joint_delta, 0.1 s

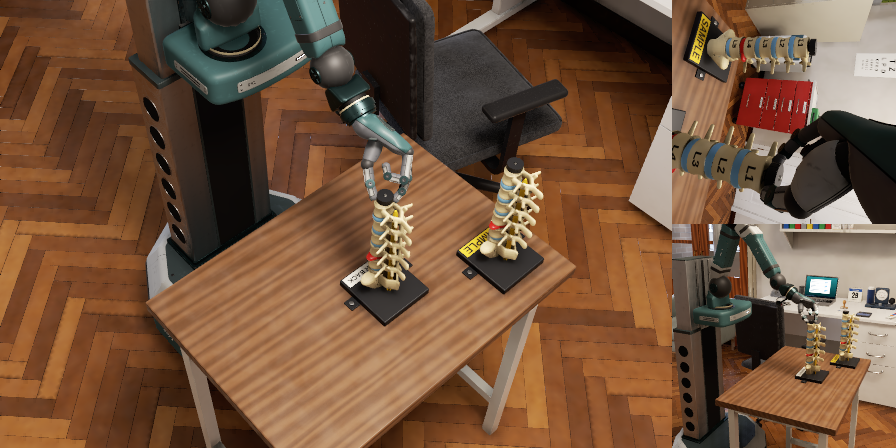R joints 4 12 135 -23 -60, 569 -55 1030, 47 -55 -68, 76 65 1, 12, tips 16 28 124, 22 65 125, 6 44 71. Torso joints 649. Base. Camera 1252 -777 2183, -47 42 -78, 66 75 0

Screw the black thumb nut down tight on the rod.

R503495482556541488t502531488i497472488m500500498
